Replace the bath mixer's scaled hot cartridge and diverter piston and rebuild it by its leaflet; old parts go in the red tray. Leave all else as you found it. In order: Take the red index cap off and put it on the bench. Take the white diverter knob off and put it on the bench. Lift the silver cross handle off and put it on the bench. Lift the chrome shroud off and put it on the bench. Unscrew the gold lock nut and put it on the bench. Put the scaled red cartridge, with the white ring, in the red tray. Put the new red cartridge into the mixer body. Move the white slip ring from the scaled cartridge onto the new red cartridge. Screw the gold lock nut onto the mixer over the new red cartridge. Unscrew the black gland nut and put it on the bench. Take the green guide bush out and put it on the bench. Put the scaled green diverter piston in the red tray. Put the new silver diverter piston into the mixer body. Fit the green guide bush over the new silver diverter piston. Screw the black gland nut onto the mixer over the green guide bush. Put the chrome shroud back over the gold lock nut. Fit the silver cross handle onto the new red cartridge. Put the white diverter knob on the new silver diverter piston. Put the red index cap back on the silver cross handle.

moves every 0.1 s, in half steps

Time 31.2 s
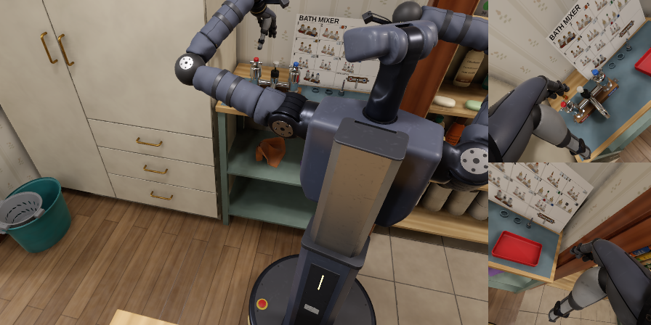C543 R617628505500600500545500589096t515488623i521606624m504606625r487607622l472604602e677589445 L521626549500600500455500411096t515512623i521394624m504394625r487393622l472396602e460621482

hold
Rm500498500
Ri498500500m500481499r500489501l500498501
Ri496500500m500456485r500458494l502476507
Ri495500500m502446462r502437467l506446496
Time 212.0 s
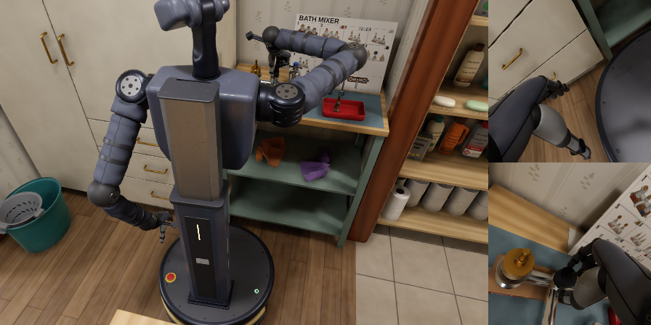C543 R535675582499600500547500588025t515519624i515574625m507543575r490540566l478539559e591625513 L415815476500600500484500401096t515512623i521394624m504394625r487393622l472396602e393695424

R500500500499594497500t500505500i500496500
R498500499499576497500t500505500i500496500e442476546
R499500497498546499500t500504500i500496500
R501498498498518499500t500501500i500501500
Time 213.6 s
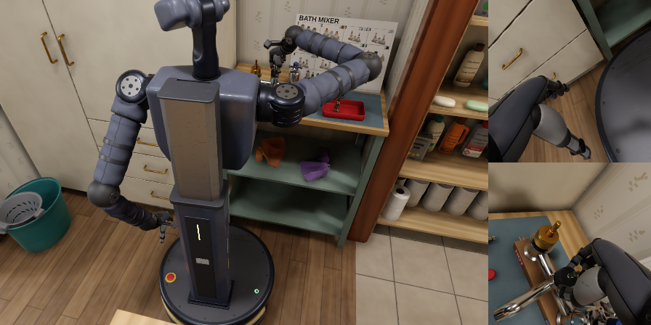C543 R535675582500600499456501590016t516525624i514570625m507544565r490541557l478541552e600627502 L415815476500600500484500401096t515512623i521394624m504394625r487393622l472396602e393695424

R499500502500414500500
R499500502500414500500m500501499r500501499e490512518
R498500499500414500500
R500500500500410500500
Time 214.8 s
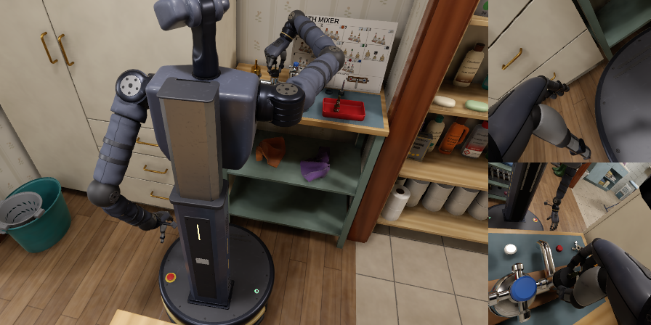C543 R535674582499600500418499442020t516522624i514570625m507544563r490542556l478542551e577633526 L415815476500600500484500401096t515512623i521394624m504394625r487393622l472396602e393694424

Rt499498500i500503500
Ri500503500
R500500500501500498500i500502500
hold
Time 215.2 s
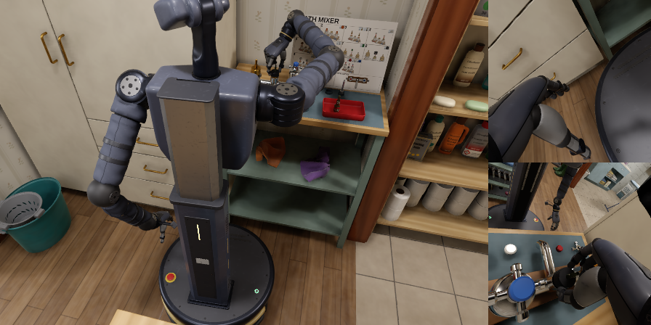C543 R535674582500600500418500442023t516521624i514573625m507544563r490542556l478542551e577633526 L415815476500600500484500401096t515512623i521394624m504394625r487393622l472396602e393694424

hold
hold
hold
R500500500500514500500t500499500m500499504r500498503l500499501
R500500500500538500500t500498500i501501500m500499507r500498506l501498505
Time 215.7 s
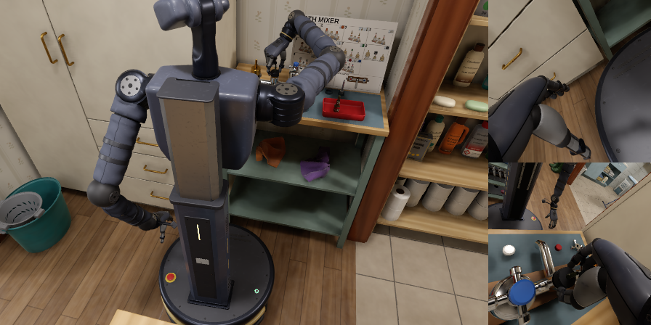C543 R535674582500600500414500449023t515520624i514573625m507544566r490541558l478541552e578633525 L415815476500600500484500401096t515512623i521394624m504394625r487393622l472396602e393694424

R501500498500566500500m500499507
R501500498500590500500m499500505l500499503e569500439
R501500498500604500500m499500504r500500502l500500502
R501498498502608501500r500500502
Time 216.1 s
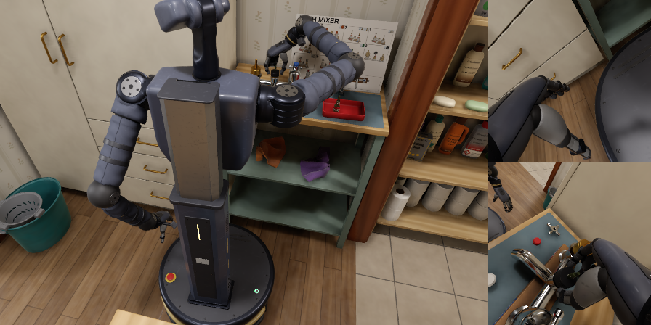C543 R535674582501600499401501514024t515519624i515574625m506543573r490540563l478540556e591634514 L415815476500600500484500401096t515512623i521394624m504394625r487393622l472396602e393695424

R500498500501602503500r500500502l500500502e552476433
R498500499501592503500r500500502
R498500499502588501500l500500502e525462458
R500500500502584501500r500500501
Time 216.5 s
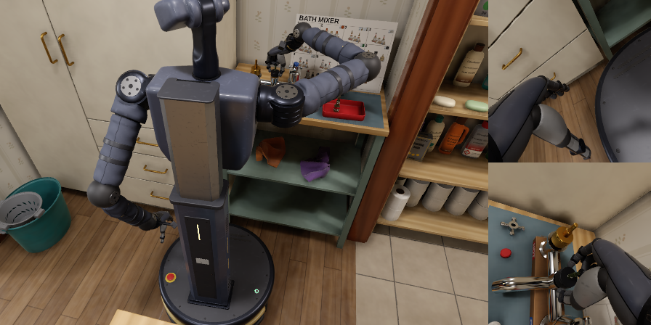C543 R535675582501600500426501568025t515519624i515574625m506543574r490540565l478539558e599628502 L415815476500600500484500401096t515512623i521394624m504394625r487393622l472396602e393695424

R500498500502582501500
R500500500500582500500e494462500
R497498501500582500500
R497498501500584500500
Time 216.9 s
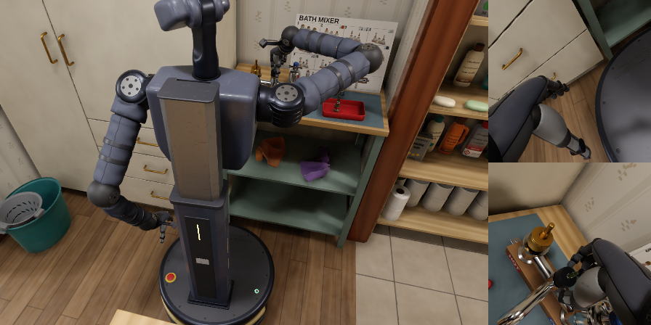C543 R535674582500600500485500599025t515519624i515574625m506543574r490540565l478540559e599620502 L415815476500600500484500401096t515512623i521394624m504394625r487393622l472396602e393695424

R498500499500592500500e465472541
R500500500500600500500
R499500502500606500500
R499500502498606499500t500502500r500500501e429478569
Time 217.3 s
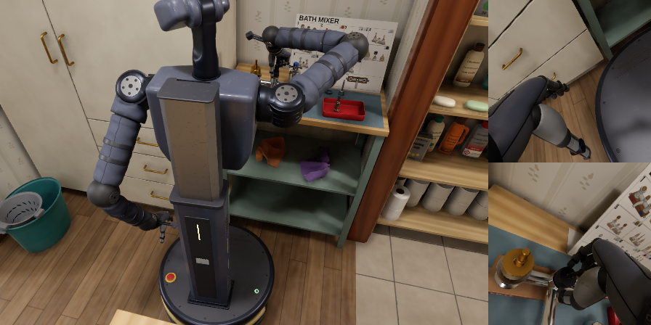C543 R535674582499600501556500583025t515519624i515574625m506543574r490540565l478540559e589616512 L415815476500600500484500401096t515512623i521394624m504394625r487393622l472396602e393695424

R500500500498594499500t500505500i500497500
R498500499499576497500
R499502497498546499500t500504500i500497500
R501502498498518499500t499500500i500497500
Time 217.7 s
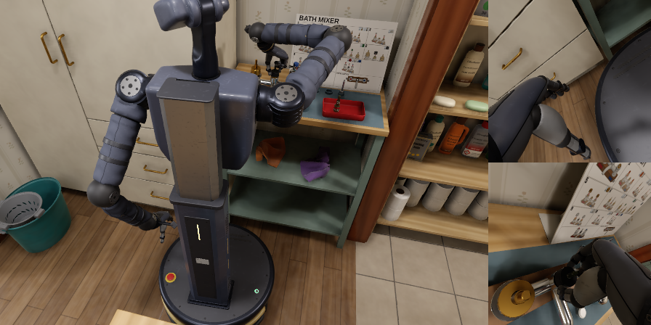C543 R535674582500600501586500550019t515523624i516572625m506543574r490540566l478540559e578614522 L415815476500600500484500401096t515512623i521394624m504394625r487393622l472396602e393695424

R501500498t500501500i500499500
Rt500509498i500492499m500500498r500500498l501500499
Rt501516496i501486497m501500497r500500497l501500497
Rt502517496i502484496m501500497
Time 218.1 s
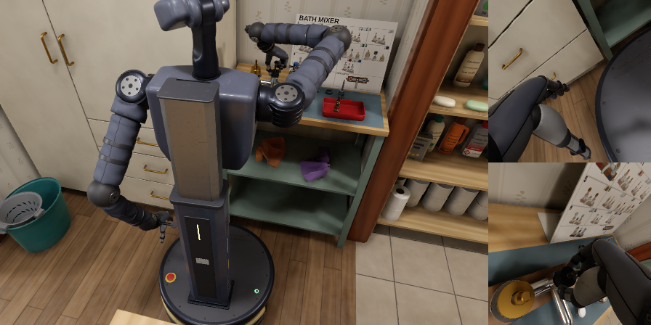C543 R535674582500600500587500549017t515525624i515571625m506543571r490540564l479540557e577614522 L415815476500600500484500401096t515512623i521394624m504394625r487393622l472396602e393695424

R500500500500490500500t502518496i502482496m500500497r500500497l500500498
R500500500500466500500m500500497r500500497l500500498
R500500500500438500500m500500497l500500498e542496463
R500500500500414500500m500500497r500500497l501501498
